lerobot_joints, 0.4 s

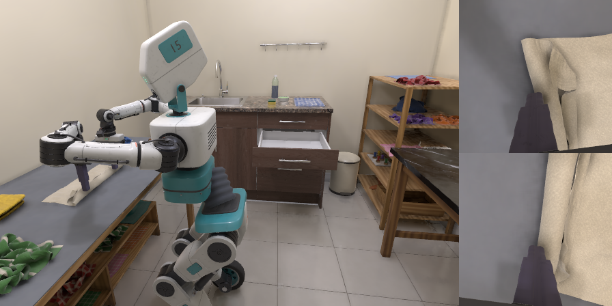R joints 103 31 -97 97 -79 88 -23, 464 -121 818, 0 0 -100, 100 -3 0, 0. L joints 103 29 -98 95 102 -87 153, 468 110 818, 0 0 -100, 100 -4 0, 0. Torso joints 201. Base. Camera -286 1062 1351, 13 -93 -35, -99 -13 -2
{"right_j1.pos": 102.7, "right_j2.pos": 31.1, "right_j3.pos": -97.4, "right_j4.pos": 96.8, "right_j5.pos": -79.1, "right_j6.pos": 88.0, "right_j7.pos": -23.3, "right_grip.pos": 0, "left_j1.pos": 103.2, "left_j2.pos": 28.9, "left_j3.pos": -98.2, "left_j4.pos": 94.9, "left_j5.pos": 101.6, "left_j6.pos": -87.4, "left_j7.pos": 152.7, "left_grip.pos": 0, "t1.pos": 200.6, "forward.pos": 0.0, "left.pos": 0.0, "turn_left.pos": 0.0}

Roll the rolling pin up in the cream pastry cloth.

{"right_j1.pos": 102.6, "right_j2.pos": 30.2, "right_j3.pos": -97.2, "right_j4.pos": 93.9, "right_j5.pos": -79.0, "right_j6.pos": 88.5, "right_j7.pos": -25.2, "right_grip.pos": 0, "left_j1.pos": 103.2, "left_j2.pos": 27.7, "left_j3.pos": -97.8, "left_j4.pos": 91.7, "left_j5.pos": 101.7, "left_j6.pos": -88.1, "left_j7.pos": 150.8, "left_grip.pos": 0, "t1.pos": 200.6, "forward.pos": 0.0, "left.pos": 0.0, "turn_left.pos": 0.0}
